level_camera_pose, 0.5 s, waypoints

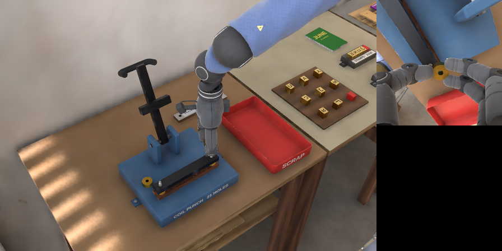R 49 870 798, 0 100 -1, -5 1 100, 15, tips 0 -20 158, 15 17 160, -15 18 160. Camera 1779, -1 71 71, 100 1 0
R512718449500600499495501600015t500500500i500500500m500500500

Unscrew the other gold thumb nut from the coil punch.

R509720456500600499576500565001t500509495i500492496m500491495
